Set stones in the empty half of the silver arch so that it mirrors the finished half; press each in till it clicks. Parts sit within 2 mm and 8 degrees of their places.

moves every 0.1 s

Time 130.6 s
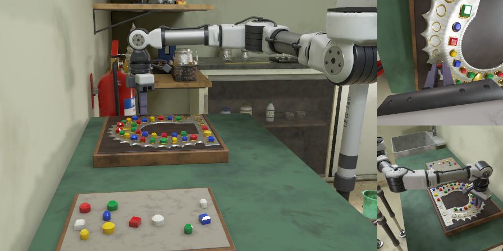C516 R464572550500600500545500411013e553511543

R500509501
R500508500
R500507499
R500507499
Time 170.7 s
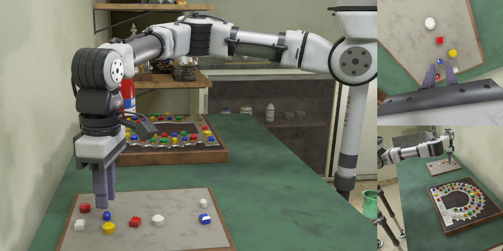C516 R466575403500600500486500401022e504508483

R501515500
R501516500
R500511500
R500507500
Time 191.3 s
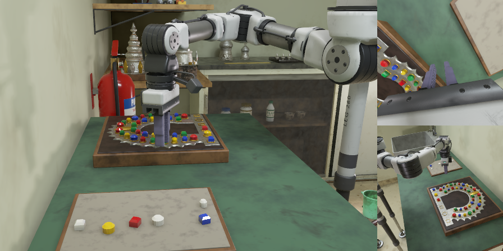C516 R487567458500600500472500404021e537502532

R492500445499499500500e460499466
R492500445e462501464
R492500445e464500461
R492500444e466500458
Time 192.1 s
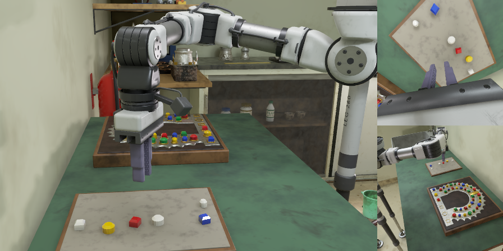C516 R481567410501600500473500404021e509502495

R495513461
R497517475
R498516489
R499511497e499503498
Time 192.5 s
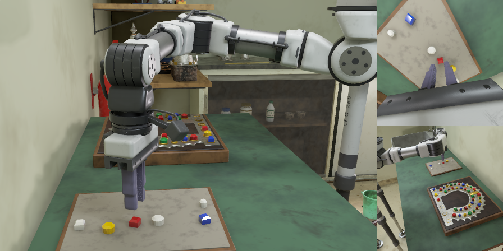C516 R480573398500600500474500403021e505507484

R500505500
hold
hold
hold
hold
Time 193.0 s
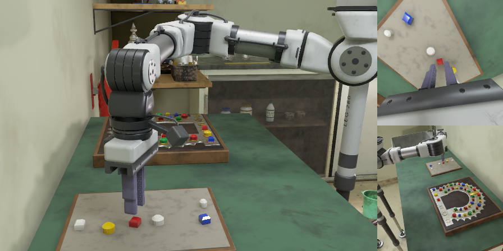C516 R480574398500600500474500403021e505507484

R500508500
R500515500
R500516500
R500512500
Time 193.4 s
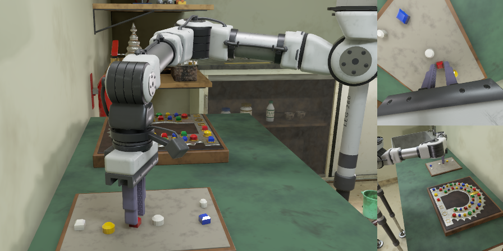C516 R480580398500600500474500403021e504510484

R500508500
R500505500
hold
hold
R500500500500500500479
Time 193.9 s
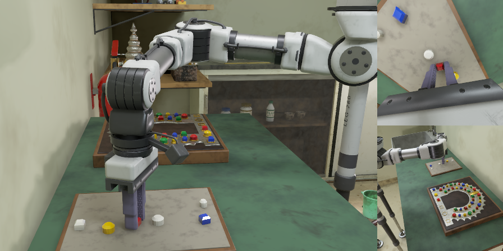C516 R480582398500600500474500403021e504511483

hold
hold
hold
hold
hold
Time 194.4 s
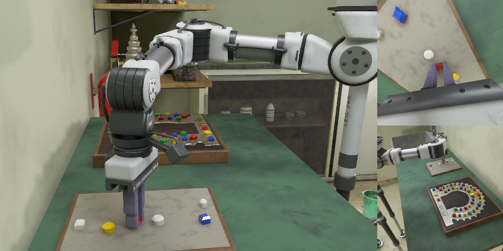C516 R480582398500600500474500403015e504511483

R500491500
R500481501e502489503
R502470507500499500500e504481506
R504464515500498500500e508478515
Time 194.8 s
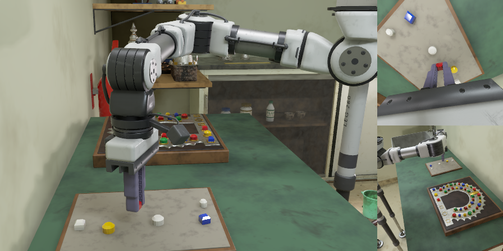C516 R480572400500600500475500403015e505507485

R507469529500497500500
R511479543500496499500
R513489551500496499500
R514496553500495499500e528496549
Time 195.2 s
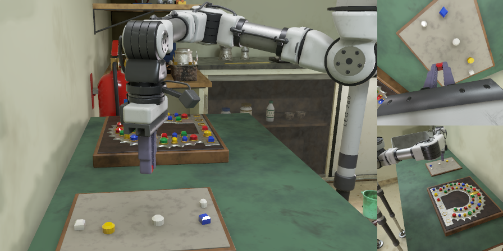C516 R485564419500600500480500402015e512502501

R514500554500495500500e531497546
R514500554501496500500e534499545
R514500554501496500500e537502543
R514500554500496499500e540502540
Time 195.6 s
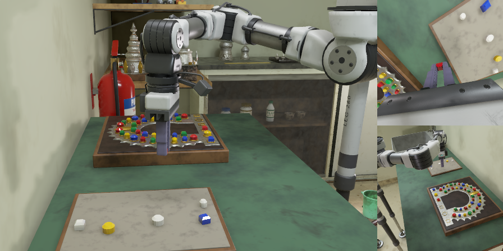C516 R490564442499600500487500401015e526501521

R514501554500496499500e543503538
R514500554500495500500e545504534
R514500553501495500500e547502531
R514500553501496500500e548503527
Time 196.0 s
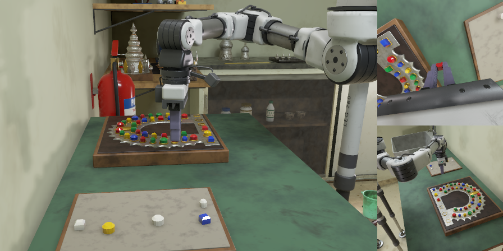C516 R495565465499600500494500400015e545503537

R514500554501496499500e549504524
R514500554500496499500e549505520
R514500554500496500500e549505516
R514500554501496500500e548505513
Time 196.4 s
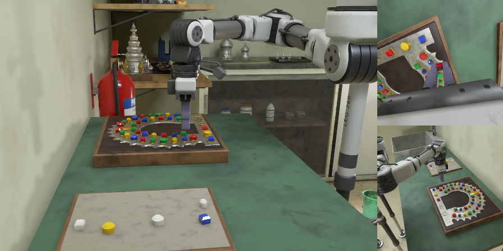C516 R501565489500600499500499400015e566505547

R514500554501495500500e545506509
R513500554500495500500e543505506
R514501554500496500500e540504503
R514501554501496499500e537504502
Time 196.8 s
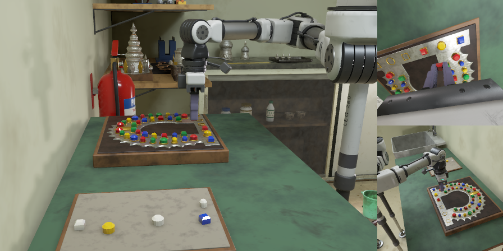C516 R506565512500600499507499400015e585508551

R514501553501496499500e532503500
R513502550500496500500e529504499
R511506541500497500500
R508510530501498500500
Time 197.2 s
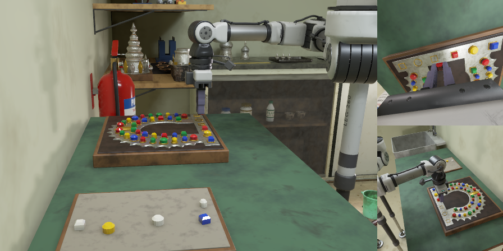C516 R511566531500600499512499401015e597510551

R504511516
R501509505
R500505500
hold
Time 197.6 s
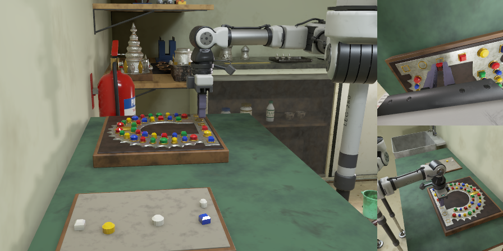C516 R511570534500600500512500401015e599512551

R500501499
hold
hold
hold
R500505500
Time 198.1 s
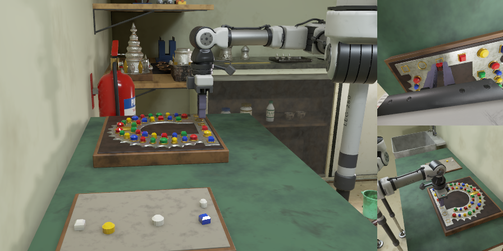C516 R511570534500600500512500401015e599512551

R500510500500499500500
R500512500
R500510500
R500507500
